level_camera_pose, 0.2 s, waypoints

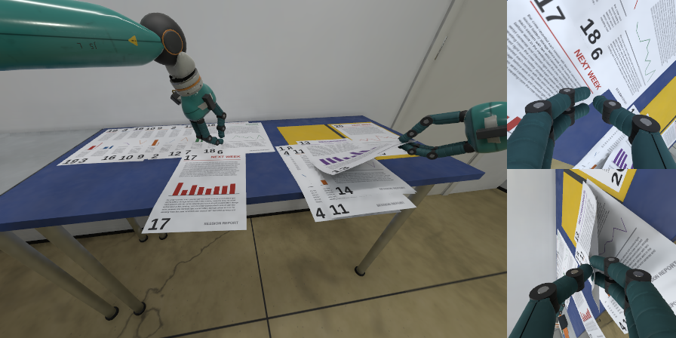R 367 175 365, -50 55 67, 34 84 -43, 0, tips 0 -7 147, 12 6 148, -12 7 148. L -99 198 446, 23 91 36, 47 -43 77, 3, tips 0 10 145, 12 -10 147, -12 -10 147. Base. Head 0 35. Camera 1042, 0 57 82, 100 0 0
R592544341450555567534584457000t500500500i500500500m500500500 L475550362523591536547457577003t500500500i500500500m500500500 B500500500 E500500

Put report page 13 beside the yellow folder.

R594554336452561563538579452000t500508497i500495498m500495498 L475550362523591536547458577003i500499500m500499500
